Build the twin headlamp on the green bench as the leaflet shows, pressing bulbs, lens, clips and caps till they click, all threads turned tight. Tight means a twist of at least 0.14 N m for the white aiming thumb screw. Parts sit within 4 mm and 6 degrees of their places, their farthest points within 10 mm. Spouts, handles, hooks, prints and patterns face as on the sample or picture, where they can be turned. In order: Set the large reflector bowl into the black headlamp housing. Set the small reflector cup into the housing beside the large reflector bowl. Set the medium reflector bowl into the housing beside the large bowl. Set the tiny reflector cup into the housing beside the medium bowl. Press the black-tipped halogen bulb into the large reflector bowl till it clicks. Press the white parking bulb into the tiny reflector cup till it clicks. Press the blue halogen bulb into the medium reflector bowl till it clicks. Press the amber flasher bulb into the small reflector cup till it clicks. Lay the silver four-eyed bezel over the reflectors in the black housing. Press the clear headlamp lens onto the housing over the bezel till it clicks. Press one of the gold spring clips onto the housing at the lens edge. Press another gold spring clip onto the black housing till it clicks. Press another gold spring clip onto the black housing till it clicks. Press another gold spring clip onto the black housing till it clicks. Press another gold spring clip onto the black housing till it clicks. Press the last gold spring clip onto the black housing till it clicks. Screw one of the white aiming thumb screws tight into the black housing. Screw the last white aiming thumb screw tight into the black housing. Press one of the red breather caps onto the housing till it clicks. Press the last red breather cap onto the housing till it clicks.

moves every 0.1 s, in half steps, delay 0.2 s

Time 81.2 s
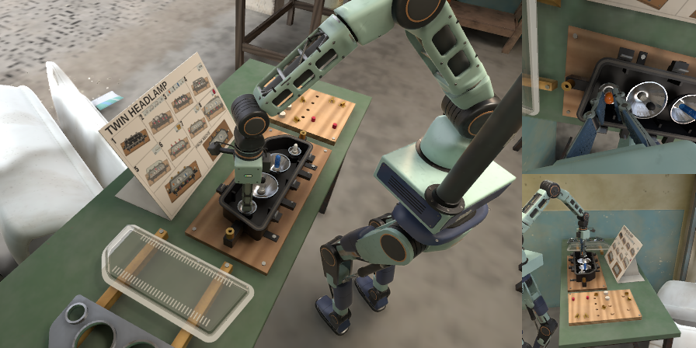C548 R502673381500600500498500600017e568550402

R500526500
R500530500
hold
R500530500
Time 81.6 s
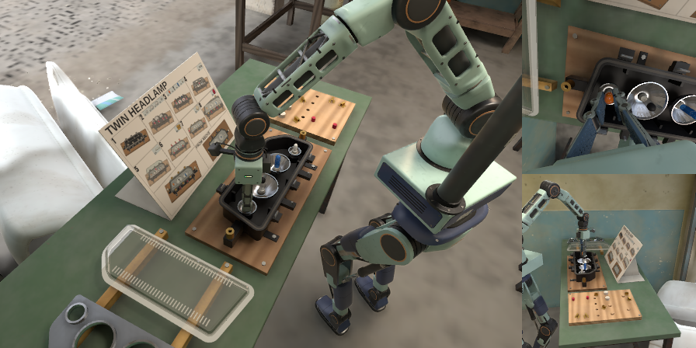C548 R502673381500600501498499600017e568550402

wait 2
R500518500
R500506500
R502502501
R502500501500500500510
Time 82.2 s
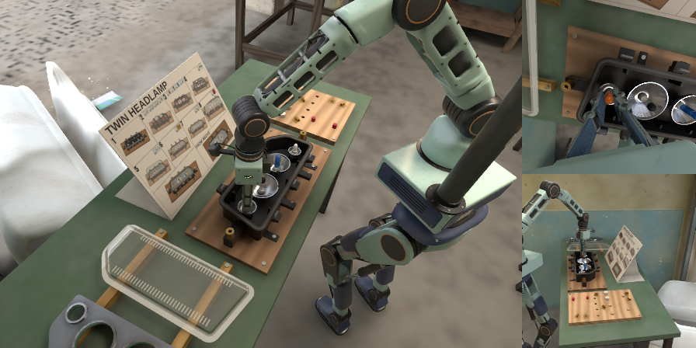C548 R502673381500600501498499600017e568550402

hold
hold
hold
hold
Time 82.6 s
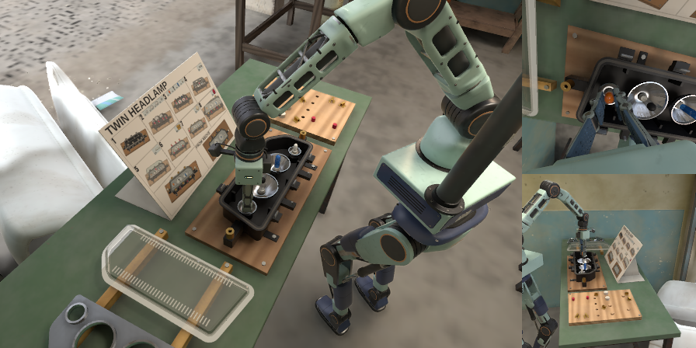C548 R502673381500600501498499600027e569550402

hold
R500476500
R500452500
R500442500
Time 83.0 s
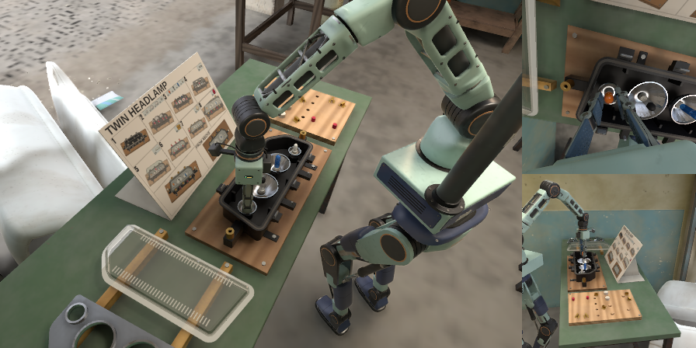C548 R502670381500600501498499600028e569549402

R500452500
R498470499
hold
R500500500
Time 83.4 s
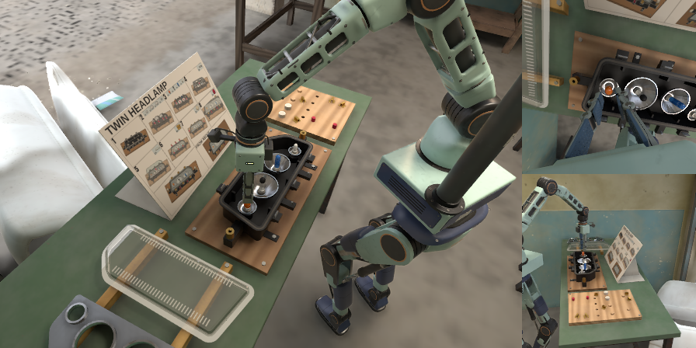C548 R502661381500600500498500600028e573545403

hold
hold
B498502500
B495507500
B492512500
